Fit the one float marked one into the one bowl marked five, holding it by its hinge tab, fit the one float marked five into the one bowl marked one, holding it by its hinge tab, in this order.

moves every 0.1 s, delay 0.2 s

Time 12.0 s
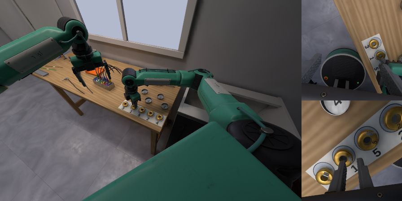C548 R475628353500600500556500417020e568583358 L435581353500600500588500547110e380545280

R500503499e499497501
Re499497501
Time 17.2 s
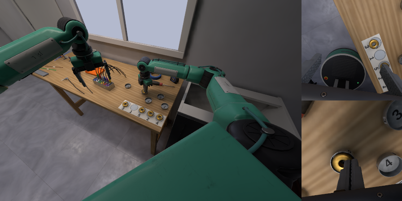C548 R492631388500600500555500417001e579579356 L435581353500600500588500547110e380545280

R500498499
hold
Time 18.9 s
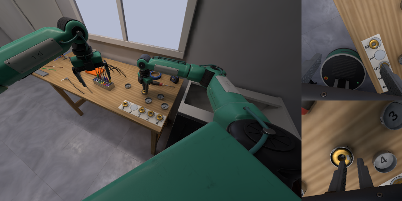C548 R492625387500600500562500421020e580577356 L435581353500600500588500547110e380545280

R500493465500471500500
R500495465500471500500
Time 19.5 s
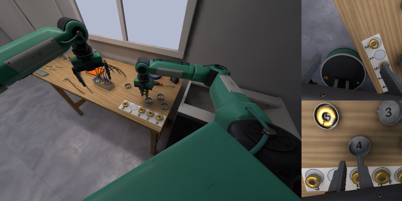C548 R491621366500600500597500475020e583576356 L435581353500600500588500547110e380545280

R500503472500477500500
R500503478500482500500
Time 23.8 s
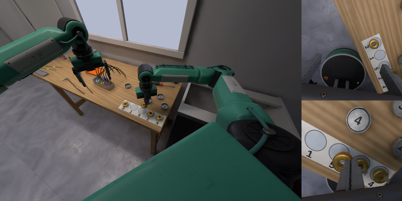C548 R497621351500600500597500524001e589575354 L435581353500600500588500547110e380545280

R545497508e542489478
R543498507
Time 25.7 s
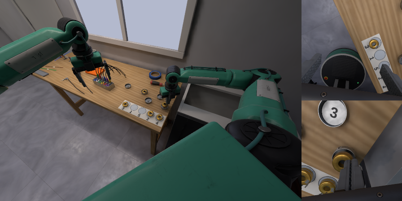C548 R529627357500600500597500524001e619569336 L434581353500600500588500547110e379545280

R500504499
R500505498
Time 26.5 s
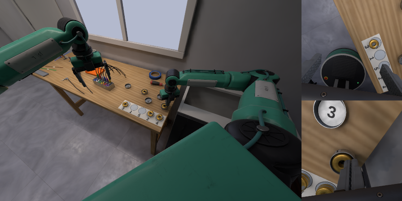C548 R529632357500600500597500524001e619570336 L434581353500600500588500547110e379545280

hold
hold
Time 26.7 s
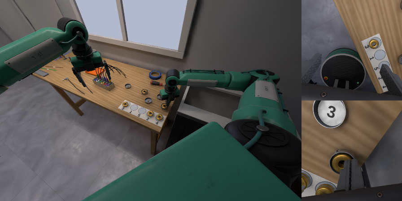C548 R529632357500600500597500524001e619570336 L434581353500600500588500547110e379545280

hold
hold
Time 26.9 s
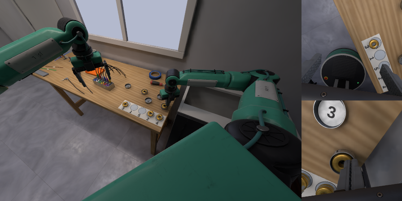C548 R529632357500600500597500524001e619570336 L434581353500600500588500547110e379545280

R499499499500500500519
hold
hold
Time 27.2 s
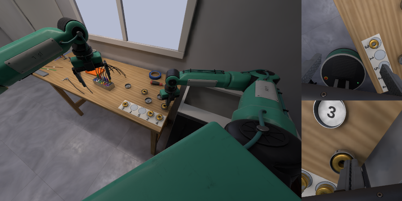C548 R529632357500600500597500524001e619570336 L434581353500600500588500547110e379545280

hold
hold
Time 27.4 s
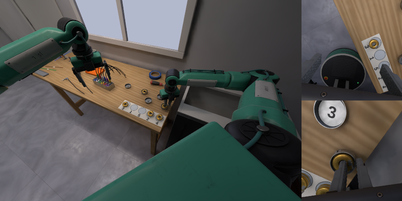C548 R529632357500600500597500524020e619570336 L434581353500600500588500547110e379545280

R500494498
R500488498
R501477497
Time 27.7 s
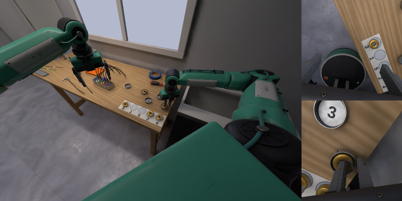C548 R529632357500600500597500524020e619570336 L434581353500600500588500547110e379545280

R503468494
R507462487
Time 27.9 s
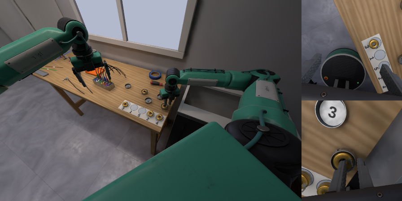C548 R529629357500600500597500524020e619570336 L434581353500600500588500547110e379545280

R512460481
R514465479
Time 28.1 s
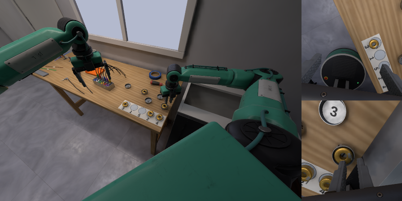C548 R529623356500600500597500524020e620568336 L434581353500600500588500547110e379545280

R513472480
R510480484
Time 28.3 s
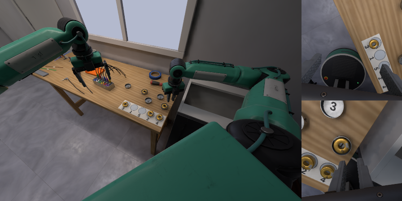C548 R532614352500600500597500524020e623565333 L434581353500600500588500547110e379545280

R507486489
R504492493
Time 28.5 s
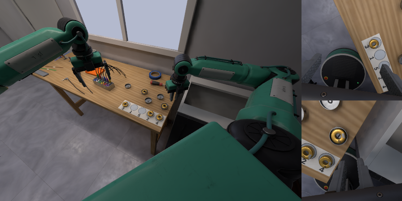C548 R535608348500600500597500524020e626563331 L434581353500600500588500547110e379545280

R502495496
hold
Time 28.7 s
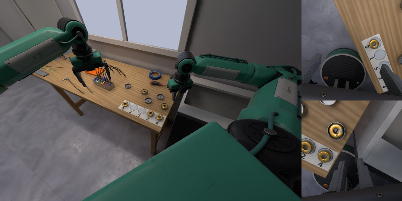C548 R537605346500600500597500524020e627561329 L434581353500600500588500547110e379545280

hold
hold
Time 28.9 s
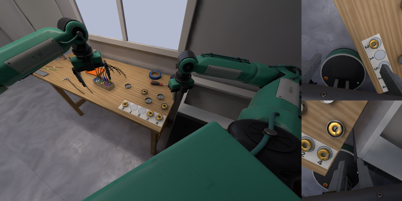C548 R537604345500600500597500524020e628561329 L434581353500600500588500547110e379545280

hold
hold
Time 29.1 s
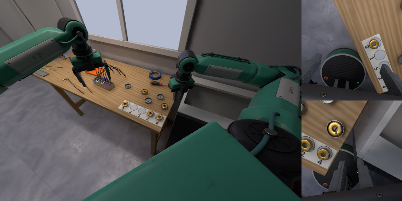C548 R537604345500600500597500524020e628561329 L434581353500600500588500547110e379545280

hold
hold
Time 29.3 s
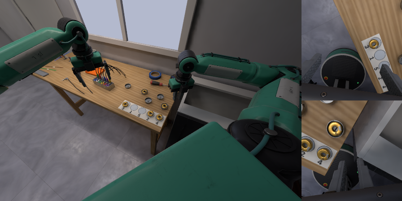C548 R537604345500600500597500524020e628561329 L434581353500600500588500547110e379545280

hold
hold
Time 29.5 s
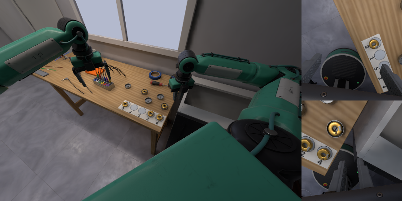C548 R537604345500600500597500524020e628561329 L434581353500600500588500547110e379545280

hold
hold
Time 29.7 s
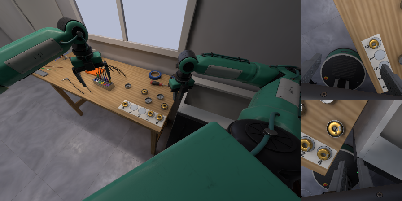C548 R537604345500600500597500524020e628561329 L434581353500600500588500547110e379545280

done
